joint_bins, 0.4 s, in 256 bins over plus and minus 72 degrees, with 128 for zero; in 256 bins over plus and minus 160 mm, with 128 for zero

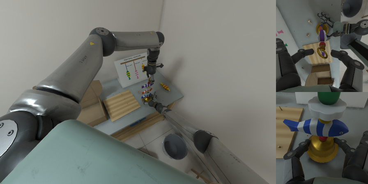R joints 43 3 -87 43 2 3 136, 648 149 30, 55 68 -49, 81 -57 11, 64, tips 0 -42 146, 23 103 128, 0 40 147, -23 103 128. L joints 99 16 -111 61 -78 16 172, 652 154 289, -1 1 -100, -80 -60 0, 42, tips 0 32 129, 23 -101 130, 0 -28 131, -23 -103 129. Torso joints 849. Base. Head 23 52. Camera 125 30 809, 57 24 -79, 39 -92 0

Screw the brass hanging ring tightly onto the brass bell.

128 128 128 128 128 128 128 99 128 128 128 128 128 128 128 128 128 128 128 128 128 128 128 128 128 128 128 57 128 125 128 128 128 128 128 132 128 128 128 128 128 128 128 128 128 128
